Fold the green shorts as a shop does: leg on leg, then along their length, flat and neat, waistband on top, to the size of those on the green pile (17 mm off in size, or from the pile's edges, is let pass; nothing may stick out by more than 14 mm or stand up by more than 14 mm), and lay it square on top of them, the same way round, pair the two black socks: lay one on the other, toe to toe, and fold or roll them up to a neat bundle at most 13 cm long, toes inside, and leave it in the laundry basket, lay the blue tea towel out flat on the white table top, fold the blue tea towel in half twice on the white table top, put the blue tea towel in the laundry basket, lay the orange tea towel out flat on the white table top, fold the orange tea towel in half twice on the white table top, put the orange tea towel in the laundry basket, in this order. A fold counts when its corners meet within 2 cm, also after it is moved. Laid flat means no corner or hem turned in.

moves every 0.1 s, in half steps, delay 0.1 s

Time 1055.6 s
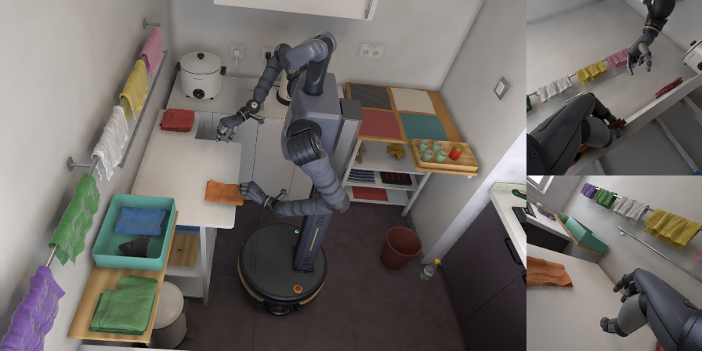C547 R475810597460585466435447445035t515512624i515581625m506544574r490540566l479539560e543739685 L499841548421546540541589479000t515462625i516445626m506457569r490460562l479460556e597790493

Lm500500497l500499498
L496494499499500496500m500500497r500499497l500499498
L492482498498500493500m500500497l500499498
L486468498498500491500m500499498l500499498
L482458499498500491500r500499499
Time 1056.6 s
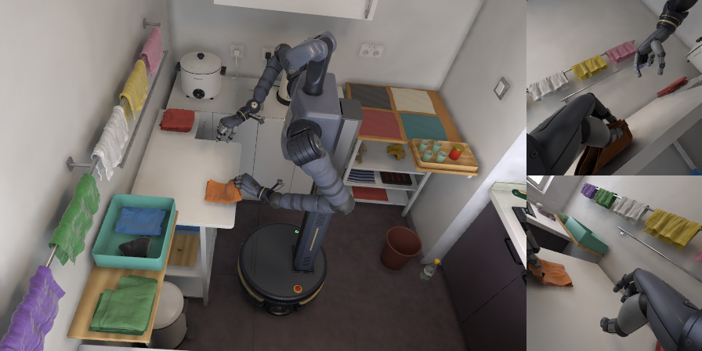C547 R475810597460585466435447446035t515512624i515581625m506544574r490540566l479539560e543739685 L492828548427555540551583478000t515462625i517446626m506455563r490458556l478458551e600787489

L460458495500500492500
L460460495498500491500
L460460495498500491500
L460460493500500492500
L458460493500500492500
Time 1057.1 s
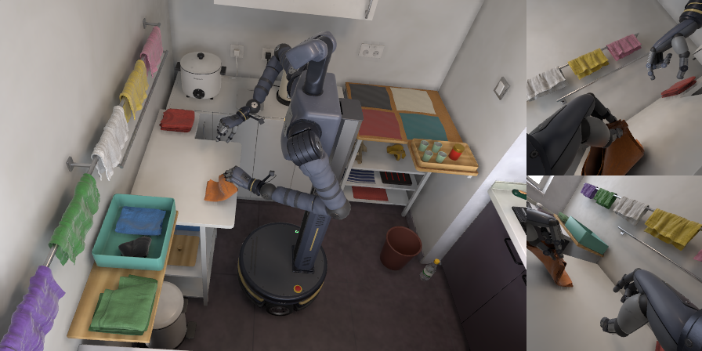C547 R475810597460585466435447446035t515512624i515581625m506544574r490540566l479539560e543739685 L481818547432561540558579478000t515462625i517446626m506455563r490457556l478458551e595790484

L458460493500500492500
L460460493500500492500
L462460494498500491500
L460458493498500491500
L460458493500500492500
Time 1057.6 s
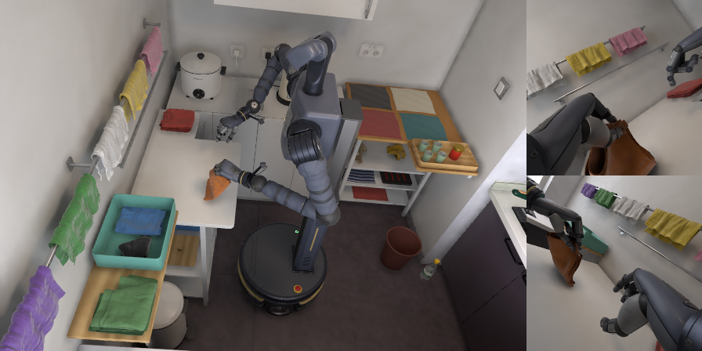C547 R475810597460585466435447445035t515512624i515581625m506544574r490540566l479539560e543739685 L472808545436566540563574478000t515462625i517446626m506455563r490457556l478458551e585795480

L460458493500500494500
L460460493500500494500
L460460493500500494500
L461458491
L459458491499500496500
